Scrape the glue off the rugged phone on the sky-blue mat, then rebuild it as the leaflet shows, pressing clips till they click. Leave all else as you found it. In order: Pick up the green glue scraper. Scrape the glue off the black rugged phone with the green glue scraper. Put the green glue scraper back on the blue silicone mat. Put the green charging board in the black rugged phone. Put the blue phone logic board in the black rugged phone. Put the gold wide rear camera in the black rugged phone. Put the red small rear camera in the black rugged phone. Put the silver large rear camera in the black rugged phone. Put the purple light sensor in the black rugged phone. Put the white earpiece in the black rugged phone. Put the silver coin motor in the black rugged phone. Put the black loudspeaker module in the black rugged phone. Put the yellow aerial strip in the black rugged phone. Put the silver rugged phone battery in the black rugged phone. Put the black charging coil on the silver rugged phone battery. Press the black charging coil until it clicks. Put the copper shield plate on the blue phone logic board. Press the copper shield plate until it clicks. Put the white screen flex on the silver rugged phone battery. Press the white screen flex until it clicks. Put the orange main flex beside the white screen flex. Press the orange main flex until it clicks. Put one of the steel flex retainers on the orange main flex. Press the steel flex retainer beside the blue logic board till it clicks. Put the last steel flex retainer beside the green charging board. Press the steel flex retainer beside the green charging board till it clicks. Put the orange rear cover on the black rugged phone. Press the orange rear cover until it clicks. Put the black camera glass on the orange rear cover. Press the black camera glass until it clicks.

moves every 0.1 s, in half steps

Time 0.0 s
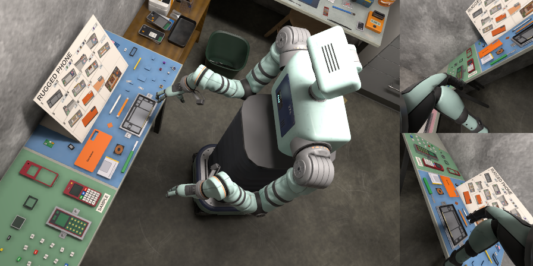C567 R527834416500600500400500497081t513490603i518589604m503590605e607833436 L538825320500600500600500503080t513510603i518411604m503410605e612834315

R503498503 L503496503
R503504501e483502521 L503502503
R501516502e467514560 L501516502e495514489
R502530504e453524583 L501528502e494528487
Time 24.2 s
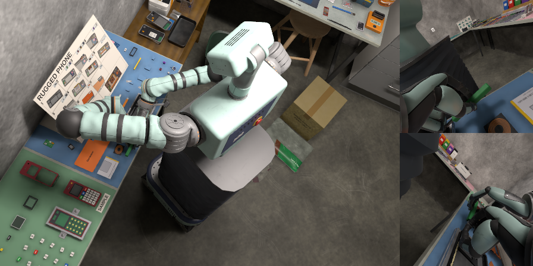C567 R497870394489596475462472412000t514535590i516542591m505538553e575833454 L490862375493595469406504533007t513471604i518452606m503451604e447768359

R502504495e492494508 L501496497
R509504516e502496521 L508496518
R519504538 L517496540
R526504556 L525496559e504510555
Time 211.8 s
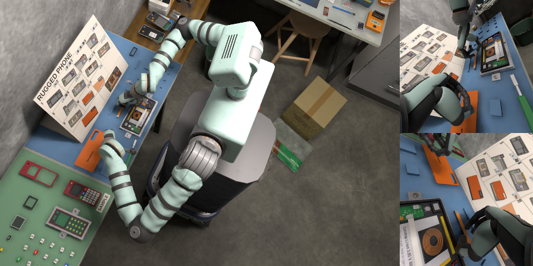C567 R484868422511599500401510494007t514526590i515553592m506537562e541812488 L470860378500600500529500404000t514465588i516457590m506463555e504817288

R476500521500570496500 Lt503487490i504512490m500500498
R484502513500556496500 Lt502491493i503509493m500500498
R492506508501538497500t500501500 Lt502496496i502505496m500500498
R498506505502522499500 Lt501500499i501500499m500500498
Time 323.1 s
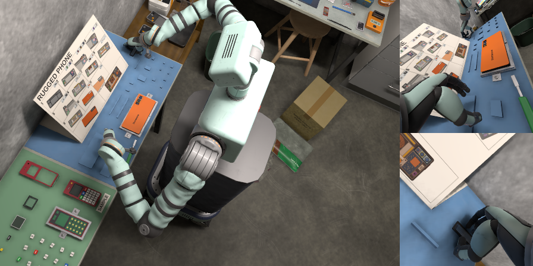C567 R486874496500600500408500539013t514522590i514557591m505536562e570799513 L470860378500600500529500404045t512489604i518432606m504431606e511827293

hold
hold
R502500499
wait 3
Rt500505500i500495500
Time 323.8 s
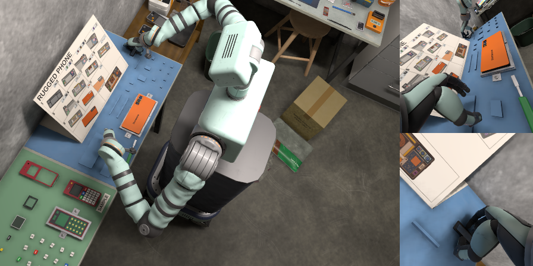C567 R486875496500600500408500539013t514522590i514557591m505536562e570800513 L470860378500600500529500404045t512489604i518432606m504431606e511827293

hold
Ri501495500
R502498499t500498500i500499500
Rt500500499i500498499m500500499
Rt500502498i500497498m500500497
Rt501504498i501496498
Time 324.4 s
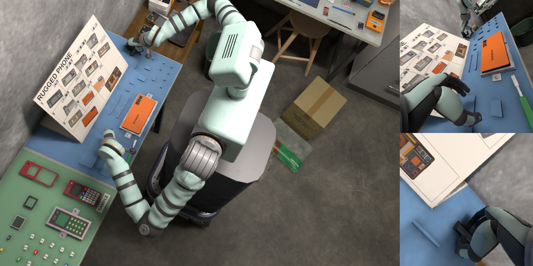C567 R486875496500600500408500539008t514524590i515553591m505536560e570800513 L470860378500600500529500404045t512489604i518432606m504431606e511827293

Rm500500497
Rt500503499m500500497
hold
Rm500500497
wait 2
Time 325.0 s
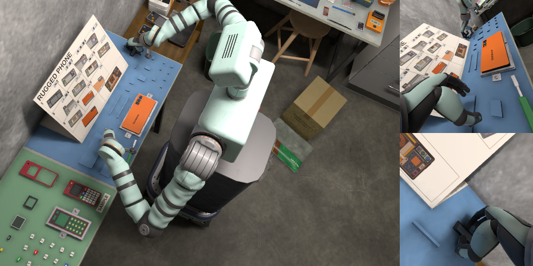C567 R486875496500600500408500539007t515525590i515553591m505536555e570800513 L470860378500600500529500404045t512489604i518432606m504431606e511827293

hold
Rm500501499
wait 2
R501496497
R501492497
R502488499
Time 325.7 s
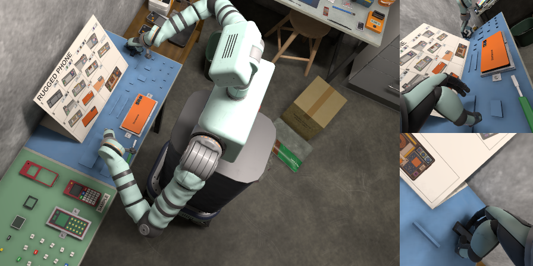C567 R486874495500600500408500539008t514525590i515553591m505537554e570799513 L470860378500600500529500404045t512489604i518432606m504431606e511827293

R503484501
R502482499
R502482499
R502486499
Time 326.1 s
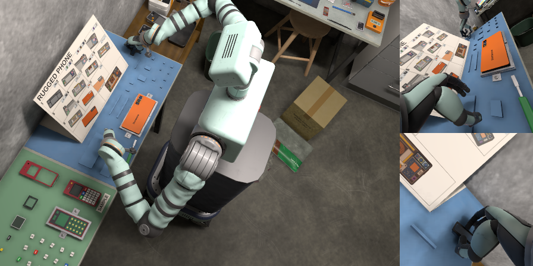C567 R486872495500600500408500539008t514525590i515553591m505537554e571798514 L470860378500600500529500404045t512489604i518432606m504431606e511827293

hold
hold
hold
R500490500
R501484497
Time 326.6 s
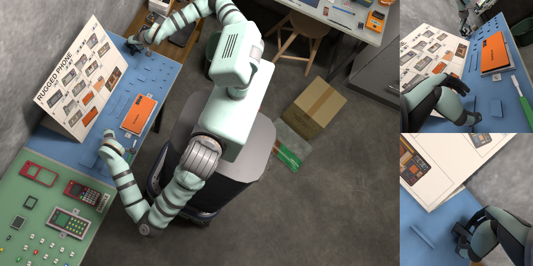C567 R486870496500600500408500539008t514525590i515553591m505537554e571797514 L470860378500600500529500404045t512489604i518432606m504431606e511827293

R504486483500502500500
R506492465
R512496436498500501500
R515496415498500501500
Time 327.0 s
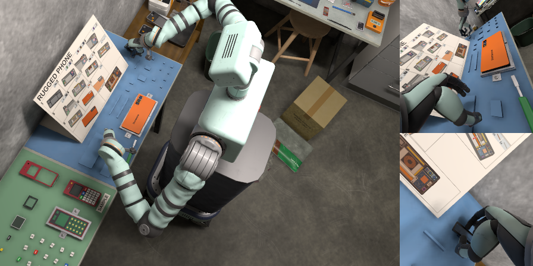C567 R487869488500600499408500540008t514525590i515553591m505537554e570799513 L470860378500600500529500404045t512489604i518432606m504431606e511827293

R518498401497502499500e476532480
R518498394496504500500t501503499e471536473
R517496393496502500500e470542465
R519496392496502500500e469546459
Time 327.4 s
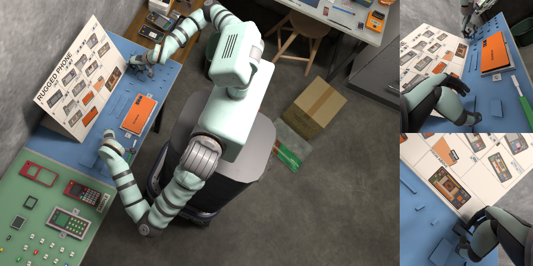C567 R491869465500600497409501541008t515525590i515552591m505537554e565807508 L470860378500600500529500404045t512489604i518432606m504431606e511827293

R520498391496502500500e469550453
R519498394496502500500e468552446
R516498401496502500500e471548443
R515498413496502500500e476542445
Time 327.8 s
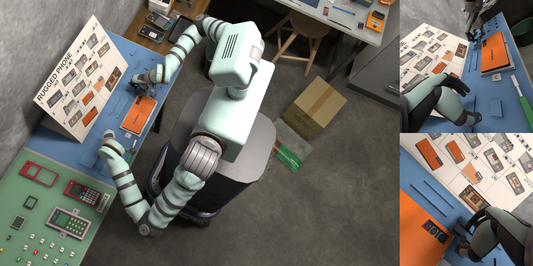C567 R494869442500600494410502543008t515525590i515552591m505537554e558818496 L470860378500600500529500404045t512489604i518432606m504431606e511827293

R512500436e484530457
R509502461e490520472
R505500482
hold
